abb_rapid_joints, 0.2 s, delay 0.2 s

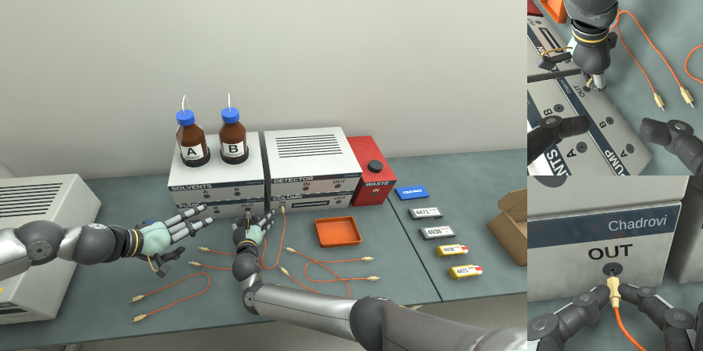R joints 22 4 -79 64 58 -36 127, 606 2 47, 92 -5 -39, -6 -100 0, 4, tips 0 -12 143, 23 89 140, 0 9 146, -23 87 142. L joints 57 71 -89 122 -27 -9 63, 460 161 183, 34 -59 -73, -36 64 -68, 41, tips 0 30 129, 23 -102 129, 0 -28 131, -23 -102 129. Torso joints 854. Base. Camera 132 -5 798, 66 -6 -75, -10 -100 0
T_ROB_R: MoveAbsJ [22.4,4.3,-78.9,63.9,57.7,-35.5,126.5], vmax, fine, tool0;
T_ROB_R: g_MoveTo 3.6;
T_ROB_R: Set_thumb [0.0,-12.4,143.3];
T_ROB_R: Set_index [23.0,88.8,140.2];
T_ROB_R: Set_middle [0.0,8.8,145.8];
T_ROB_R: Set_ring [-23.0,86.6,141.6];
T_ROB_L: MoveAbsJ [57.0,70.8,-88.9,122.4,-26.9,-9.4,63.4], vmax, fine, tool0;
T_ROB_L: g_MoveTo 40.6;
T_ROB_L: Set_thumb [0.0,30.0,129.2];
T_ROB_L: Set_index [23.0,-102.2,129.0];
T_ROB_L: Set_middle [0.0,-28.4,131.0];
T_ROB_L: Set_ring [-23.0,-102.4,129.4];
Set_torso [853.7];
Set_base [0.0,0.0,0.0];

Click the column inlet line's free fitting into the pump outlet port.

T_ROB_R: MoveAbsJ [23.3,3.4,-77.5,61.9,55.5,-35.1,127.5], vmax, fine, tool0;
T_ROB_R: g_MoveTo 0.0;
T_ROB_R: Set_thumb [0.0,21.6,120.5];
T_ROB_R: Set_index [23.0,89.0,140.2];
T_ROB_R: Set_middle [0.0,-39.7,102.1];
T_ROB_R: Set_ring [-23.0,89.1,140.1];
T_ROB_L: MoveAbsJ [57.0,70.7,-88.9,122.3,-26.9,-9.3,63.5], vmax, fine, tool0;
T_ROB_L: g_MoveTo 40.8;
T_ROB_L: Set_thumb [0.0,30.6,129.7];
T_ROB_L: Set_index [23.0,-102.3,128.9];
T_ROB_L: Set_middle [0.0,-27.6,131.0];
T_ROB_L: Set_ring [-23.0,-102.1,129.2];
Set_base [0.1,0.0,0.0];
